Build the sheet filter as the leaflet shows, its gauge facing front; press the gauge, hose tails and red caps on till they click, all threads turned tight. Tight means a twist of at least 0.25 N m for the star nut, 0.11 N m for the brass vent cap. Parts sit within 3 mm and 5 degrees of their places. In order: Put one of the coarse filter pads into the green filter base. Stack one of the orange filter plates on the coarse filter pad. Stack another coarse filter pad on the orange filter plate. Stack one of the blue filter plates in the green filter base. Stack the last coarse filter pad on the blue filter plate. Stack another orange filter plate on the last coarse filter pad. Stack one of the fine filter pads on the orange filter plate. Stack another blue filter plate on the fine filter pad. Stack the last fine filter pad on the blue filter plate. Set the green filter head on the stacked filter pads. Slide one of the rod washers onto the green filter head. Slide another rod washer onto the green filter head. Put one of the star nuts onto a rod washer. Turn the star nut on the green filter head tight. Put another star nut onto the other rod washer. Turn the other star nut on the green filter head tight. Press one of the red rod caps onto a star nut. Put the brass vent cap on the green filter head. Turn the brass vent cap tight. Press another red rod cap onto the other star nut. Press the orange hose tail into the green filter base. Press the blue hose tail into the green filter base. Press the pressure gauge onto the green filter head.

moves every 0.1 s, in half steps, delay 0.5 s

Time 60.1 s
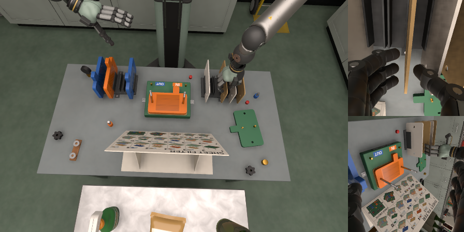C568 R449644396576564489564423500126t500425645i523574647m500574647r477574647e355585471 L567697367500600499600500498019t500520645i523483647m500482646r477483647e615589411

Lt500495500i500506500m500505500r500505500
Lt500499500i500501500m500505500r500505500
Lt500488494i500506496m500506497r500506497
Lt500476486i500513493m500511494r500512494
Lt500467477i500518490m500516490r500516490
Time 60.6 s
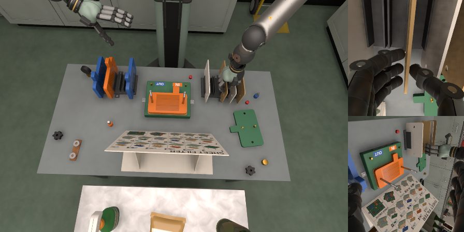C568 R449644396576564489564423500126t500425645i523574647m500574647r477574647e355585471 L567697367500600500600500498005t500513645i523490647m500490647r477490647e615589411

R514502501 L500486502t500469478m500516491r500516491
R536510498502498500500 L500466502t500469479i500518491m500516492
R560518495 L502446502t500470480r500517492
R582524492504498500500e516484419 L502434500
R594526491504496500500e527484404 L502422502e508458506
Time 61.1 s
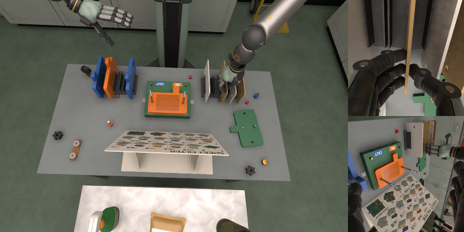C568 R449644397576564489564423500126t500425645i523574647m500574647r477574647e355585471 L567697367500600499600500498000t500510645i523493646m500494646r477494646e615589411

R600530491504496500500e537492396 L502404502500500500500e507438510
R600532491502498498500e543502398 L494398502500500504500e505430514
R600530491502498498500e551508399 L482404505501500510500e503432516
R596528491504498498500e557512403 L466430506501500518500e509458518
R596530491504496498500e563516407 L448462507502500530500e513494515
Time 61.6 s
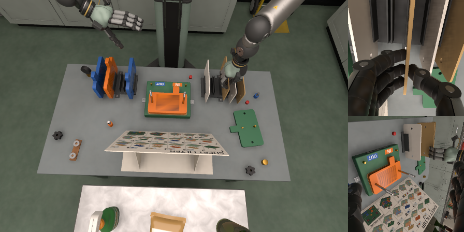C568 R461648395576564491564423499126t500425645i523574647m500574647r477574647e358583459 L567687367500600499600500498000t500509644i523493646m500494646r477494646e617584412

R588528491 L438486505504500538500e519524513
R572520492502498500500 L436496505502500540500e521540513
R546512496 L434498505502500538500e521538511
R518504503 L434496507502500538500e519536511
L430496508500500540500e515534511
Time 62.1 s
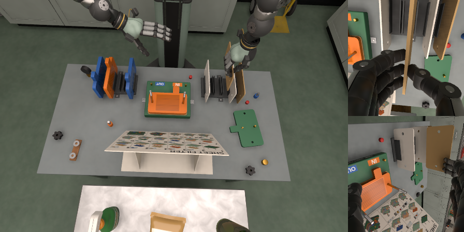C568 R488656393577564496564423499126t500425645i523574647m500574647r477574647e370583432 L563663368492600498600508498000t500509644i523493646m500493646r477493646e620569417

L432496508500500540500
R496500502 L432498508502500540500
L434500505502500540500
L438500505500500536500
L446498505500500532500
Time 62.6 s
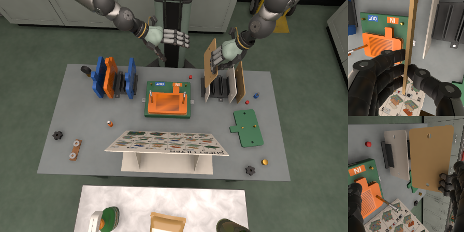C568 R504661391577563499563423498126t500425645i523574647m500574647r477574647e382586419 L545661368458591500591542498000t500509643i523493646m500493646r477493646e625577421

L460498506501500524500t500471481r500518490
hold
hold
L500500502498498502500
hold
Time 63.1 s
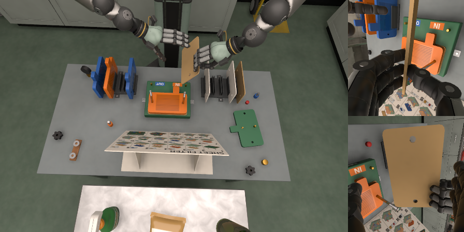C568 R503661391577563499563423498126t500425645i523574647m500574647r477574647e382586419 L526660369430571501571570498000t500508643i523493646m500493646r477493646e627586423

L500498502500500500500
hold
hold
R496498500
hold
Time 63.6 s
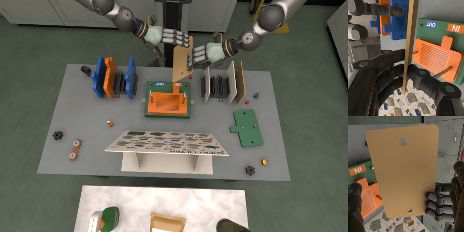C568 R503661391577563499563423498126t500425645i523574647m500574647r477574647e382586419 L521660369422563501563578498000t500509643i523493646m500493646r477494646e628590424

hold
hold
R514508503498500502500
R526516503498498506500
R534522500498498506500
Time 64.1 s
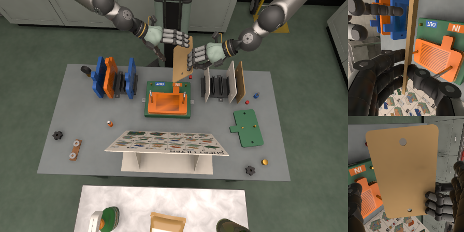C568 R503661391577563499563423498126t500425645i523574647m500574647r477574647e382586419 L521660369422563501563578498000t500509643i523493646m500493646r477494646e627590424

R534524500498500504500
R528522501
R520516501
R510508503
hold
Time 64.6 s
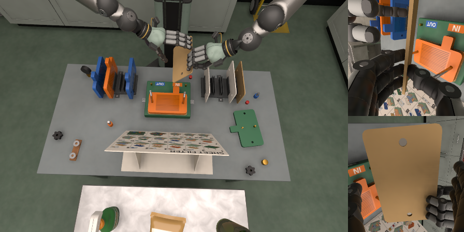C568 R507664391576565499565424500126t500425645i523574647m500574647r477574647e385587416 L521659369422563501563578498000t500509643i523493646m500493646r477494646e627590424

hold
hold
Rt500501500i500499500m500498500r500498500
R500500502t500505500i500495500m500495500r500495500
Rt500508500i500492500m500492500r500492500
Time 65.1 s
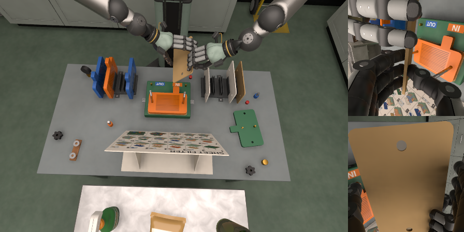C568 R513668391575566499566425500126t500425645i523574647m500574647r477574647e391590411 L521660369422563501563578498000t500509643i523493646m500493646r477494646e628590424

Rt500510499i500490499m500490499r500490499
R498498502t500509499i500490499m500490499r500489499
Rt500508499i500497499m500496499r500496499
Rt500497500m500500501r500500501 Lt500471482i500519491m500517491
Rt500505503i500497502m500496502r500497502
Rt500514504i500492502m500491502r500491502
Rt500521504i500490502m500488502r500488502
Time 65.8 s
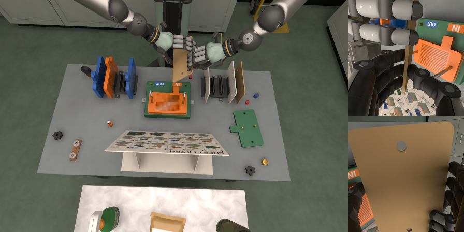C568 R513669391575566498566425500112t500434646i523564647m500564647r477564647e391590411 L521660369422563501563578498000t500509643i523493646m500493646r477494646e628590424

hold
Rt500522502i500489501m500488501r500488501
hold
Rt500521502
hold
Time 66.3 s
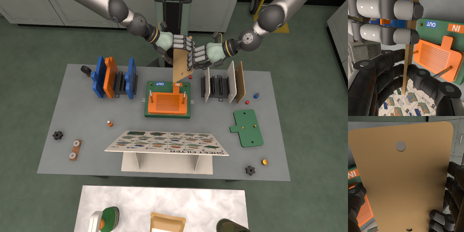C568 R513669391575566498566425500109t500434646i523561647m500561647r477561647e391590411 L521660369422563501563578498000t500509643i523493646m500493646r477494646e627590423

Lt500478488i500515493m500513494r500514494
L498500502t500492497i500505498m500505498r500505498
Lt500501500i500499500m500499500r500499500
R498498502500500500500
Lm500499500
Lt500500499i500500499r500500499
R500498502500500500500 L500496502t500503499i500498499m500498499r500497499
L512484503t500508500i500491500m500492500r500491500
L528470503t500514501i500487500m500489500r500487500
R498498504 L546464502t500514501i500486500m500487501r500487501
R498498502498498502500 L560466501t500514501i500488500m500487501r500488501
R491496490492486506500 L570478500t500513500i500489500m500488500r500488500e522484533
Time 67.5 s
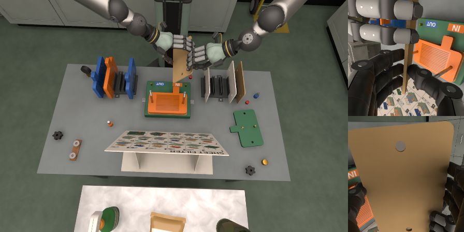C568 R513669391575566499566425500108t500434646i523560647m500560647r477560647e391590411 L521660369422563501563578498002t500511644i523491647m500491647r477491646e627590423

R487496477489472513500 L570492500t500513500i500489500m500488500r500488500e518486529
R482496467485462517500 L560498499t500513500i500488500m500488500r500488500
R480494461483458521500 L548498500t500513500i500488500m500487500r500488500
R478494463481456521500e559440471 L526500501t500513500i500488500m500487500r500488500
R478494463481456521500e565442473 Lt500513500i500488500m500488500r500488500
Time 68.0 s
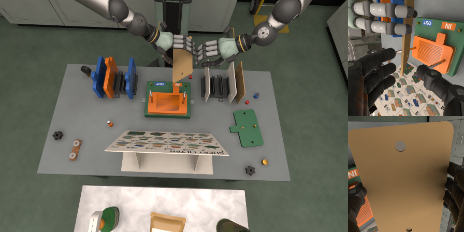C568 R512669390574567499567426502108t500434646i523560647m500560647r477560647e391590411 L533652369422563500563578498032t500526645i523475647m500476647r477476647e632587430

R478496465481458521500 Lt500513500i500488500m500488500r500488500
R478496465481456521500 L496498504t500513500i500488500m500488500r500488500
R478498463481456521500 Lt500513500i500488500m500488500r500488500
R478502465481458521500 Lt500513500i500488500m500488500r500488500
R478504465481456521500 Lt500513500i500488500m500488500r500488500
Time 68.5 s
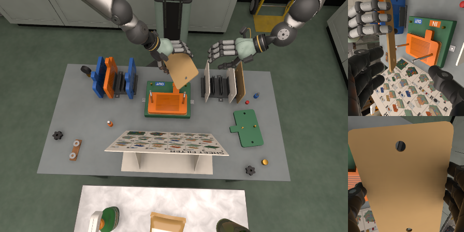C568 R507668381559579513570441539108t500434646i523560647m500560647r477560647e401578405 L546652369422563500563578498068t500544645i523459647m500458647r477459647e636585436

R480506465481456521500 Li500488500m500488500r500488500
R478510465481456521500 Lt500511500i500489500m500488499r500489500
R478516467481458521500e564502491 Lt500507500i500491499m500491499r500491499
R478520467481458521500e556520489 Lt500507500r500495500
R478524467481458521500e554526489 Li500498500
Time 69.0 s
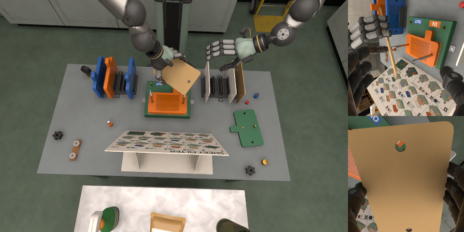C568 R501669370537591518556463574108t500435646i523560647m500560647r477560647e419565401 L546652369422563501563578498103t500562645i523441647m500441647r477441647e636585436

R480522471483462519500e544524492
R483522479485468515500e530526492
R487528485489476511500e524536491
R491530490492486508500e518532493
R494520498
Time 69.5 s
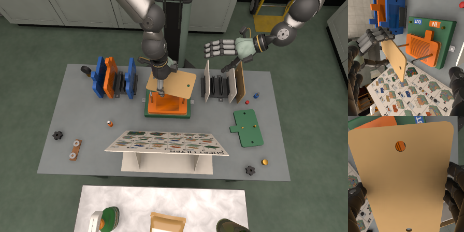C568 R495674360512599511524486596108t500435646i523560647m500560647r477560647e436562399 L546652369422563501563578498126t500575645i523427646m500426646r477426646e636585436

hold
hold
hold
hold
hold
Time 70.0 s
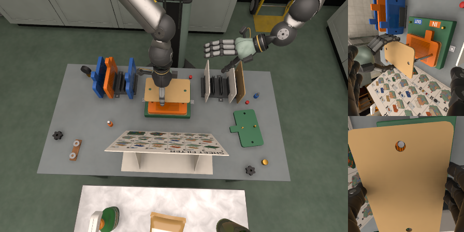C568 R492681354500600503502497600108t500435646i523560647m500560647r477560647e443569397 L546652369422563501563578498126t500576645i523426647m500426646r477426647e636585436

L496498502
hold
L496498504
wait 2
R498504504498500498500
R500510504
R500512504
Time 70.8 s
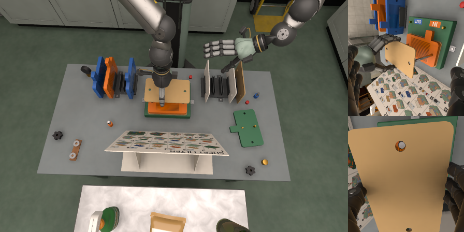C568 R492681354500600502502498600108t500435646i523560647m500560647r477560647e443570397 L545652369422563501563578498126t500576645i523426647m500426646r477426647e636585436

R498510504
R498510504
R498510502
R496506502
hold
hold
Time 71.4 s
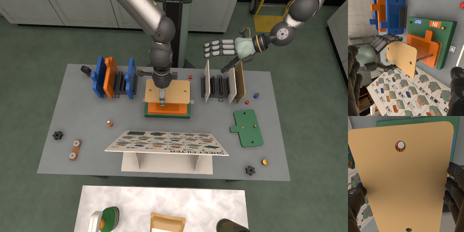C568 R492683354500600501502499600108t500435646i523560647m500560647r477560647e443571396 L545652369422563501563578498126t500576645i523426647m500426646r477426647e636585436

hold
R498502502
R498512502
R498550504e504552494
R498584502e510580491
